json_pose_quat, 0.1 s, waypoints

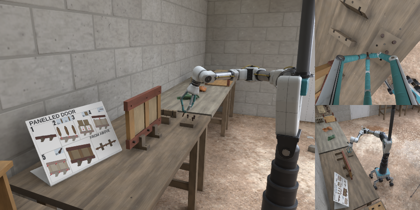R 678 -204 930, 33 5 -94, -93 -18 -33, 7, tips 0 -9 198, 9 6 199, -8 6 199. Base. Camera -79 1221 1439, 55 -79 -28, -82 -57 0
{"arm": {"position": [0.678, -0.204, 0.930], "rotation": [0.126, -0.761, 0.627, -0.110], "gripper": 0.007, "thumb": [0.000, -0.009, 0.198], "index": [0.009, 0.006, 0.199], "middle": [-0.008, 0.006, 0.199]}, "base": [0.000, 0.000, 0.000]}

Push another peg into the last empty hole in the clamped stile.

{"arm": {"position": [0.671, -0.146, 0.939], "rotation": [0.282, -0.718, 0.592, -0.233], "gripper": 0.018, "thumb": [0.000, 0.009, 0.191], "index": [-0.016, -0.010, 0.187], "middle": [0.016, -0.008, 0.187]}}
